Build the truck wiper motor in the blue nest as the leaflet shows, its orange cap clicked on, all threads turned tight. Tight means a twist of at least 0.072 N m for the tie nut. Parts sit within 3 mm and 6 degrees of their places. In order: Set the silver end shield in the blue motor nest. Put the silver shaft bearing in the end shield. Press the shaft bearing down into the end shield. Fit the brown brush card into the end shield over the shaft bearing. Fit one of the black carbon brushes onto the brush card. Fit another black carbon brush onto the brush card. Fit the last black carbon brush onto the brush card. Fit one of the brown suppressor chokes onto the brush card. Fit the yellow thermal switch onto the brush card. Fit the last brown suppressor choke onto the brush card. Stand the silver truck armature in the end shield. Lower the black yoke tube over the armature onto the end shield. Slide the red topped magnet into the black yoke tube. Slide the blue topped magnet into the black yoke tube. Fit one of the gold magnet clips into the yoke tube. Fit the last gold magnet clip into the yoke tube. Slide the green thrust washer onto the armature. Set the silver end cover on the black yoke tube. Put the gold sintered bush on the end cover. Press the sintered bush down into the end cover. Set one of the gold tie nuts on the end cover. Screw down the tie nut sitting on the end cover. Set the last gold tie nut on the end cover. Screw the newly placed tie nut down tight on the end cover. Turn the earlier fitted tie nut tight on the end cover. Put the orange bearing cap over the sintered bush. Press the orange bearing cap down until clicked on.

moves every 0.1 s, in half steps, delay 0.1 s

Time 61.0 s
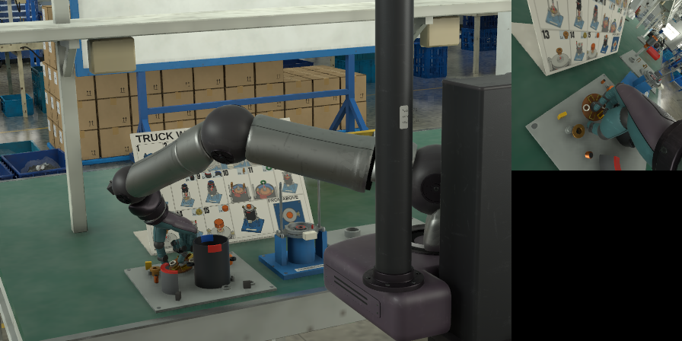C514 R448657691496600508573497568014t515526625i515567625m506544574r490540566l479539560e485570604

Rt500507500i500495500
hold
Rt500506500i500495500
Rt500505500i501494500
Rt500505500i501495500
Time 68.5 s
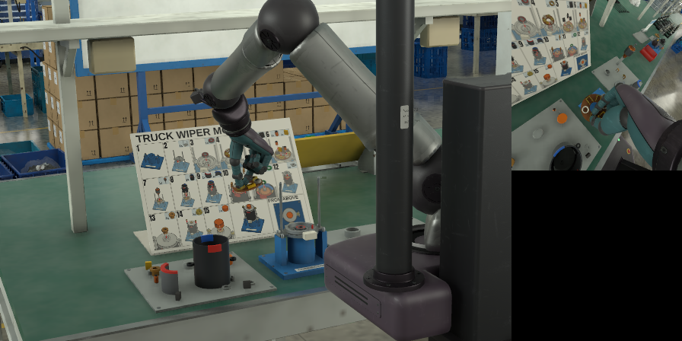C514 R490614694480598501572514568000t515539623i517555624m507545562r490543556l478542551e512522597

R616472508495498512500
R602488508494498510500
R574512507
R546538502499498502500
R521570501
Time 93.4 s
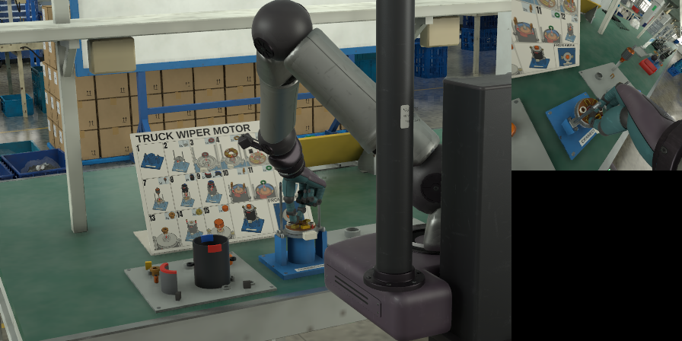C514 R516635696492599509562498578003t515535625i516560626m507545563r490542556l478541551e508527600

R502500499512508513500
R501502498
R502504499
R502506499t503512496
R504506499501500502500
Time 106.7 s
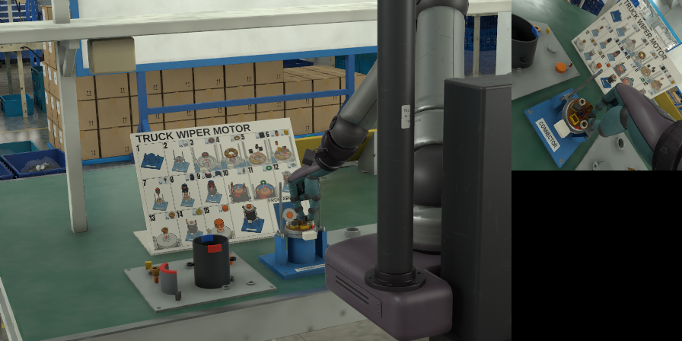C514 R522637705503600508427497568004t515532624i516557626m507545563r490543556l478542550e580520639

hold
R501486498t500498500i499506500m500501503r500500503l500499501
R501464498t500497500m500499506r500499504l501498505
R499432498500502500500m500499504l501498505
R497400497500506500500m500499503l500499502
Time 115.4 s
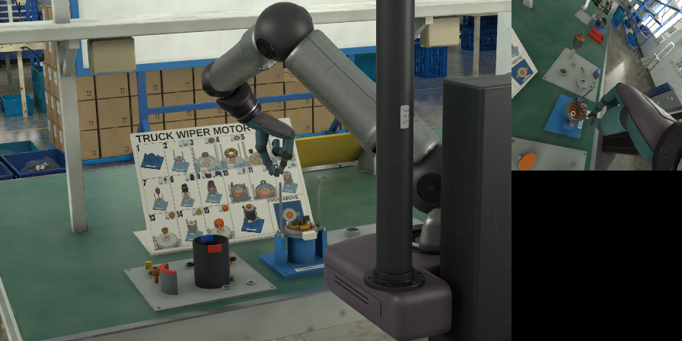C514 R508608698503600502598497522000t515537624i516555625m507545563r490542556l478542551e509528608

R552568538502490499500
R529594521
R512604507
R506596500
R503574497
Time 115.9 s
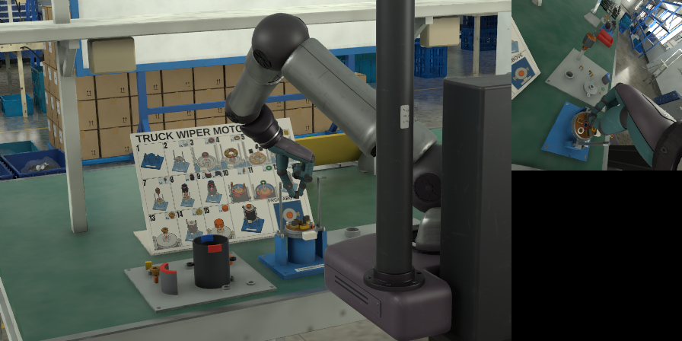C514 R517626705503600502596497528000t515537624i516555625m507545563r490542556l478542551e508533616

R503552497
R501528498
R502512499
hold
hold
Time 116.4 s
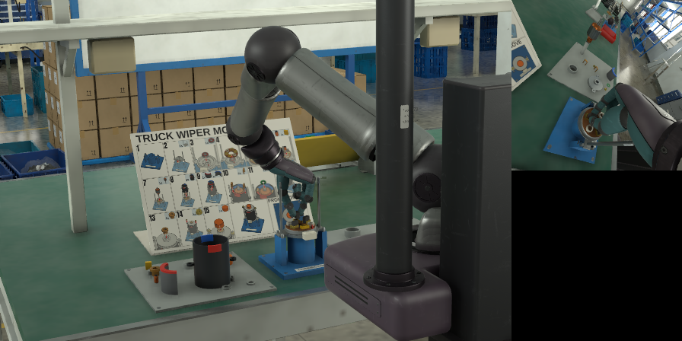C514 R517635705503600503596497528000t515537624i516555625m507545563r490542556l478542551e504539618

hold
R501500498
R501504498
R501508498498502501500
hold
R504506499
R504504499
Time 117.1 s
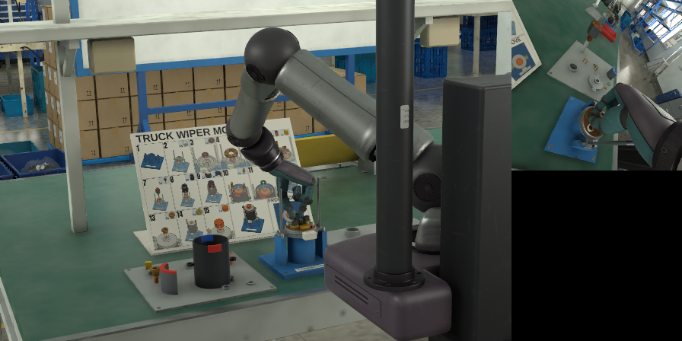C514 R517636705503600502596497527000t515537624i516555625m507545563r490542556l478542551e504539619

R502504499
hold
R502500499
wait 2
Rt501505498i501494498
Rt500501500i500499500
Rt500498500i500502500
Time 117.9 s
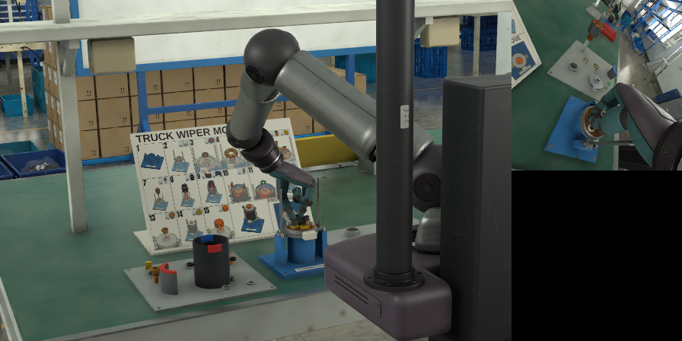C514 R517637705503600502596497527000t515536624i516555625m507545563r490542556l478542551e504540619

Rt500497500i500503500
Rt500498500
hold
R502488499
R502468499
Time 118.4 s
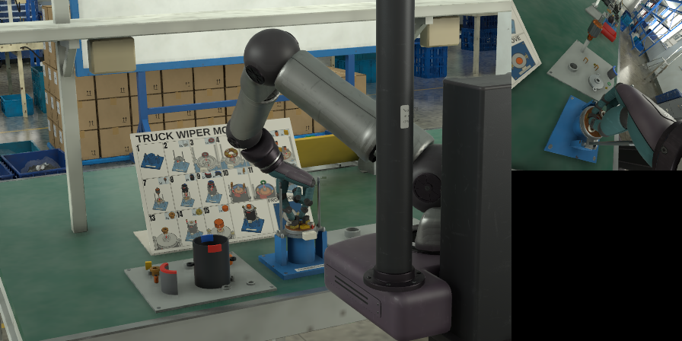C514 R517637705503600502596497527002t515534624i517558626m507545563r490542556l478542551e504540619

R496442501502496501500t500501500i499502500m500500502r500499502l500499501
R484420502502488501500r500499504
R464420504504476501500t500495500i499506500m500499507l500498505
R440434508505462503500m500499504r500499506l500500504
R418462512507448504500l500499503
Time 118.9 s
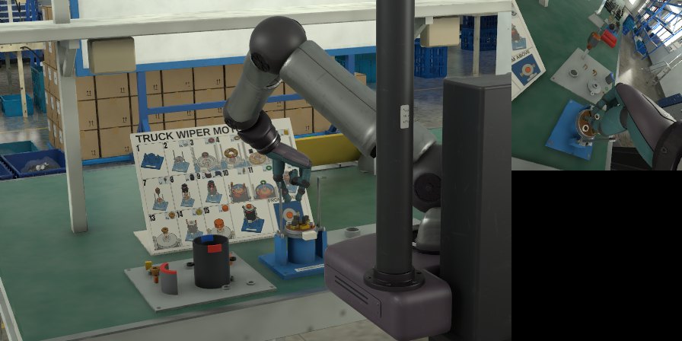C514 R514625705502600503594497533004t515533624i516561626m507544567r490541559l478540553e507534615

R403488516507438504500m500500502r500499505l501500502
R396516515508432506500r500500502
R395536516508432508500m500500502r500500502l500500502
R401554516508434508500m500500502l500500502
R405566515506440509500m500500502
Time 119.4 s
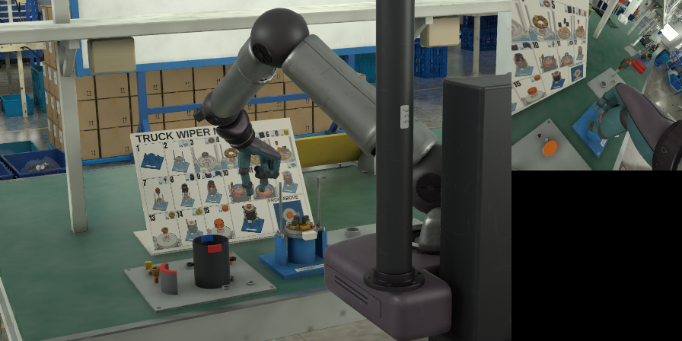C514 R492623709496600508570497572010t515529624i515565626m507543571r490540566l479540558e507531610

R417580514504446507500m499500502
R431588512504454507500m499500502l500499501
R451590509504464507500
R470586504502478506500
R486574502501490504500
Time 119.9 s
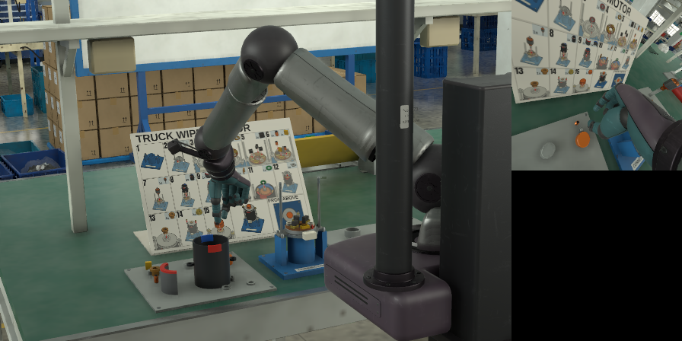C514 R473641712488599508536497593010t515529624i515565626m506543574r490540566l478539560e502539615

R498556501
R502534499
R504516499
R504504499500500500500
hold
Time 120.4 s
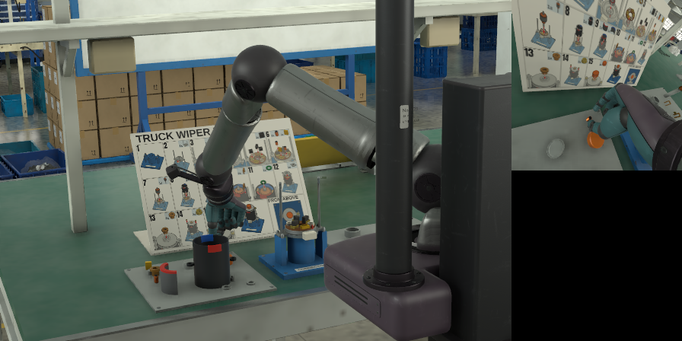C514 R471653712486599508532497595010t515529624i515565626m506543574r490540566l478539560e498547617

hold
hold
R504512499
R504524499
R504532499
R502528499
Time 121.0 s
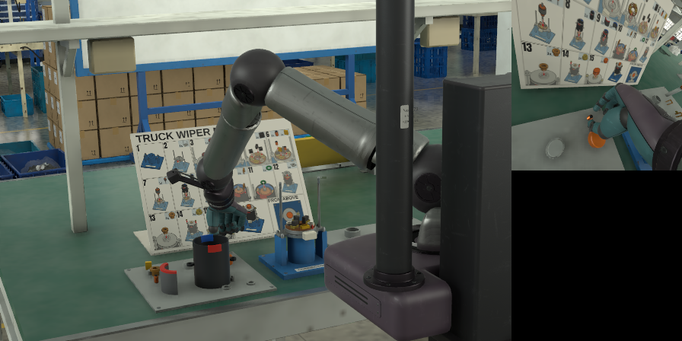C514 R472656712486599507532497595010t515529624i515565626m506543574r490540566l478539560e498548618

R504518499
R504508499
hold
Rt500505500i500494500
hold
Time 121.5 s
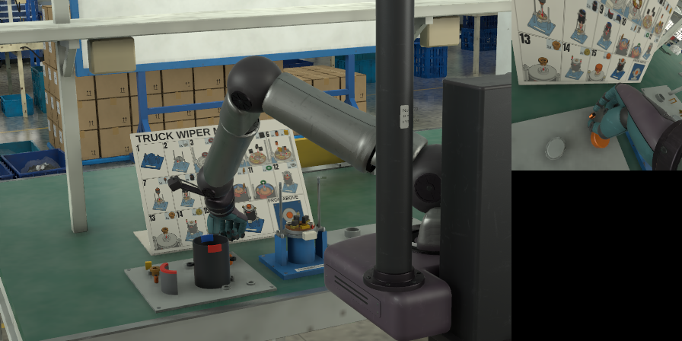C514 R472659712486599507532497595010t515529624i515564626m506543574r490540566l478539560e496551618

Ri500494500
Rt500504500i501494500
Rt500504500i501494500
Rt500504500i501494500
Rt501503499i501495498r500500499l501500499
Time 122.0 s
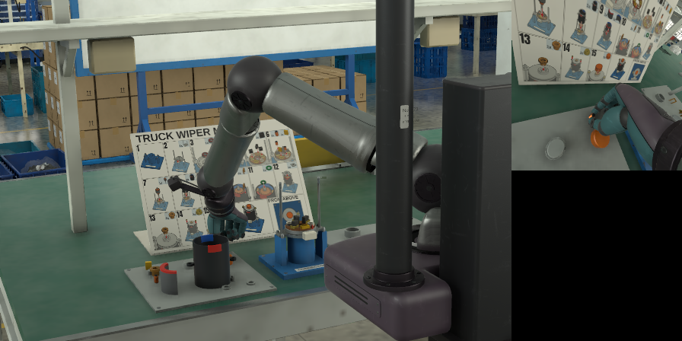C514 R472659712486599507532497595000t515535625i516556627m506543574r490540566l478539560e496551618

Rt501508497i502490496m501500497r500500497l501501498
Rt501511496i501490496l501500497
Rt502513496i501493497m500500497r500500497l501500497
R502498499t502512496i501495497m500500497r500500497
R502492499i501495497m500500497r500500497l501500497
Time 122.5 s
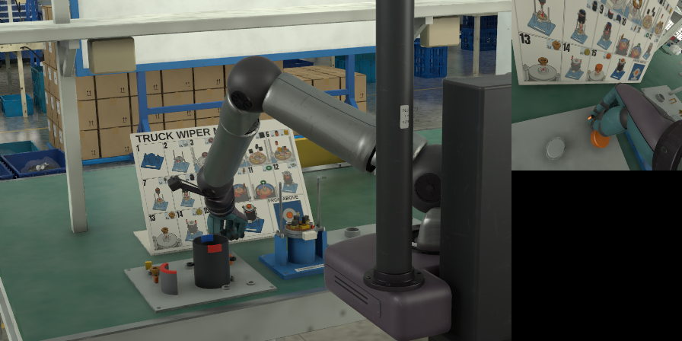C514 R472659712486599507532497595000t514533625i517552626m506543571r490540563l479539556e496551618

R502484499
R502474499i501495497m500500497r500500497l500500498
R502466499
R502466499i501495497m500500497r500501497l500501498
R502470499
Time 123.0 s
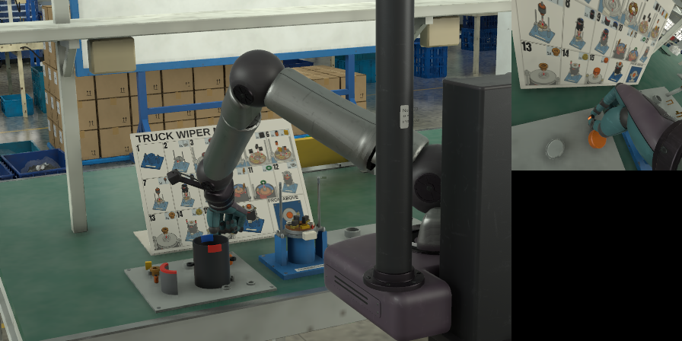C514 R472655712486599507532497595000t514533624i517552626m506543566r491540559l479539553e498549618

R502480499i501495497m500501498
Rt503512497i501495497m500501498r499501499l500501499
R503496497
hold
Ri500496497m500501499r500502499l500501499
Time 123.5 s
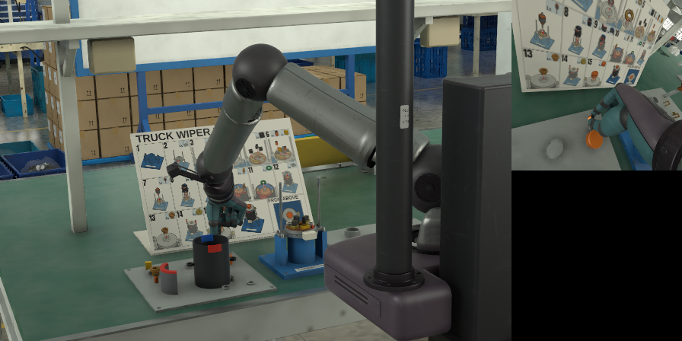C514 R472652712486599507532497595001t515532625i517552626m506544563r490541557l479541551e499546617

R504494499
R506476498t502513496i501493496
R510452497500504500500t502507498i501494498
R523422494500510500500t501503499i501496499m500499502r500500501l500500502
R539402490500518500500m500499503r500499502l500499503
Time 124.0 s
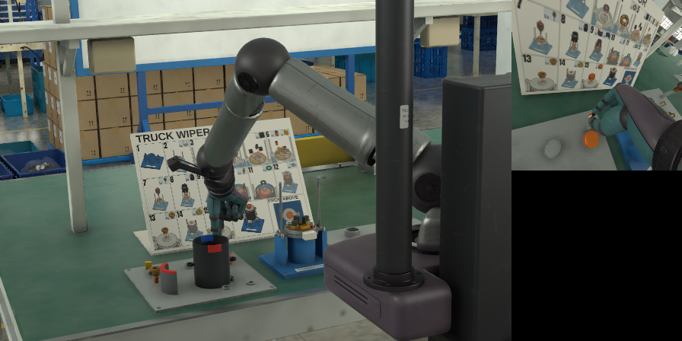C514 R473647712486599508533497594000t516536624i516556626m507545562r490543556l478542551e500543616

R560394484500526500500m500499504r500499503
R575398478500534500500l501499502
R586408475500540500500t500505499i500494498
R594416473500544500500t501506499i501493498l501500500e536448463
R604426472500548500500t500507498i501492497m500500499r500500499
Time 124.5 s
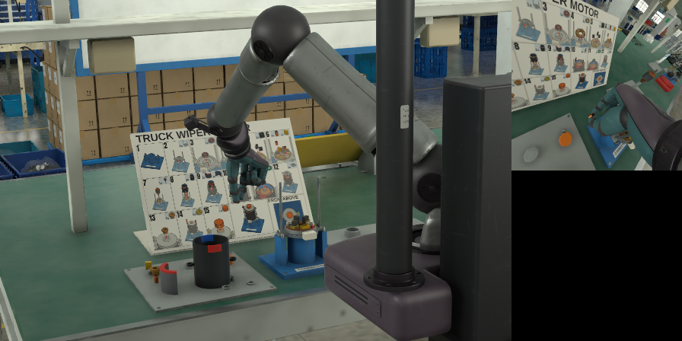C514 R487624708488599511554497584000t516535624i516556626m507544567r490542559l479540554e507530608

R608434471500550500500t501508497m500500498r500501498l500501498
R614444469500552500500t501509497i502491497m500500497
R614454469500554500500m500501498r499501498l500501498
R612470470500552500500i502490497m500501498
R600486473500546500500
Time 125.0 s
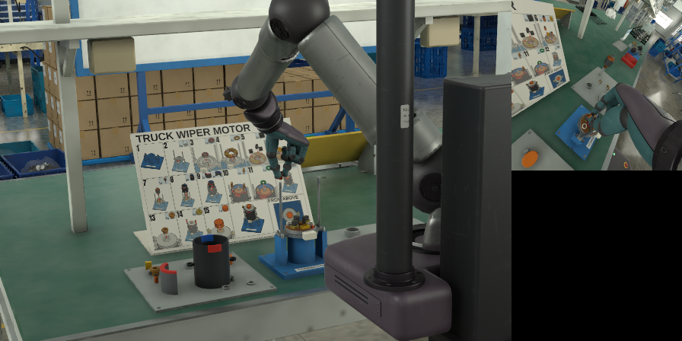C514 R512611702493599515582498556000t516536624i517555626m507545564r490543557l478542552e515521601

R579508479500536500500
R554530485499526498500
R531560492t500506498i500494497
R514584496t500504499i499496498m500499501r500499501l500499501
R506594498i500496499m500499503r500499502l501499502
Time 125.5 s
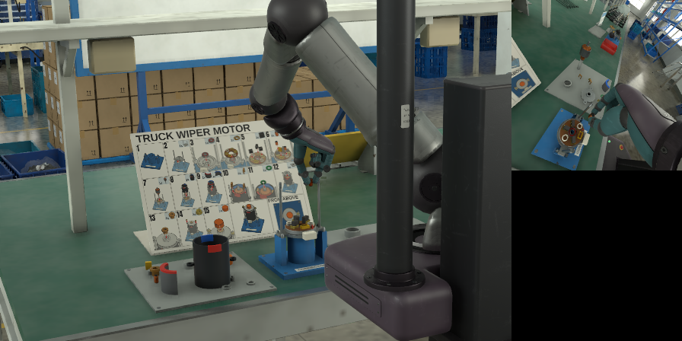C514 R525617699497599516593497537000t516535624i516555625m507545563r489543556l478542551e514522601

R504588499t501504499m500499503r500499502
R504568499501500502500m500500503r500500502l501500502
R503548497
R504526499r500500501
Rt500504499
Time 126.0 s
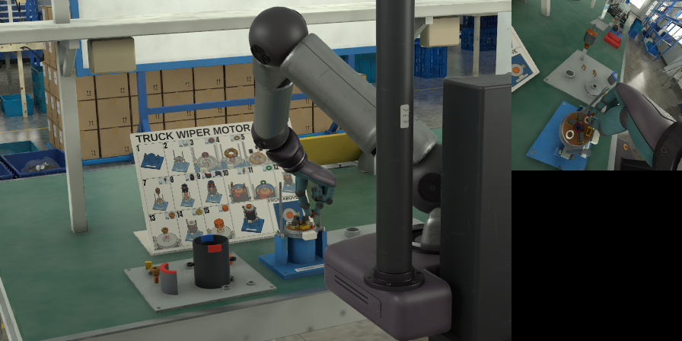C514 R526634699496599516593497537000t516535624i516556626m507544567r490542559l479541554e506530607

Rl500499500
hold
hold
R499500498
R495500497
R495502495
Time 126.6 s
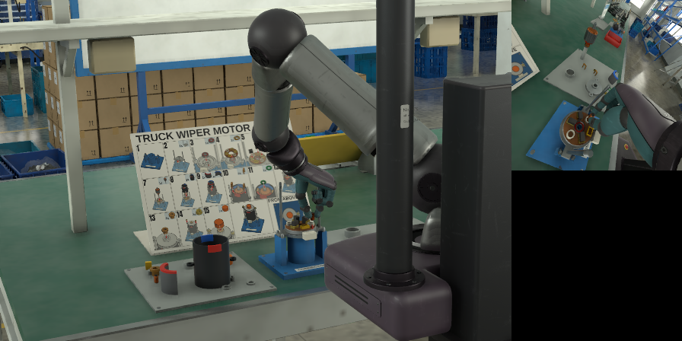C514 R526635699496599516593498537000t516535624i516556626m507544567r490542560l478540554e506531607

R497504497
R501506498
R502506499
R502506499
R502506499
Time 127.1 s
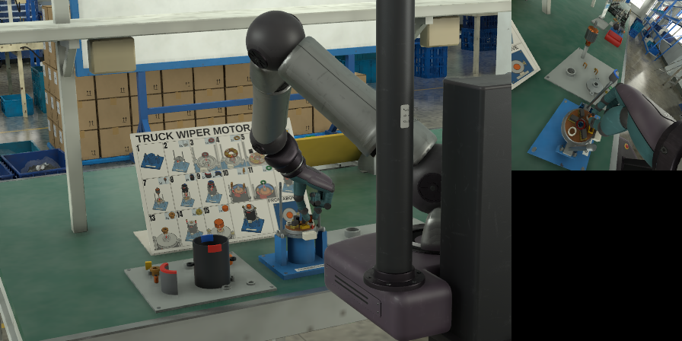C514 R525636698496599516593497537000t516535624i516556626m507544567r490542560l478540554e505532607

hold
R502504499
R501504498
hold
R502498499t500505499i501493498
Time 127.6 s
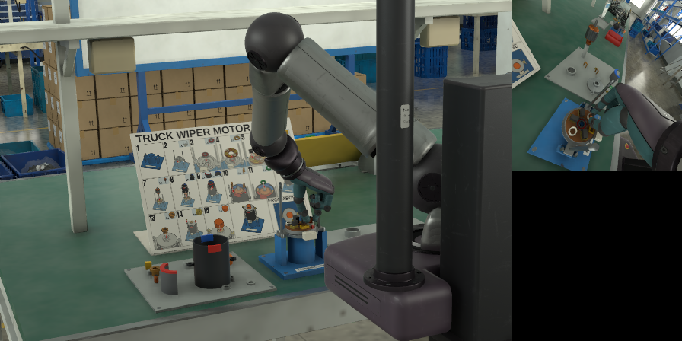C514 R525637698496599516593498537000t515535624i516556626m507544567r490542560l478540554e505532608

Ri501493497m500500499r500500499l501501499
hold
R504500499t500506498i501494498r500500499
Rm500500499
hold
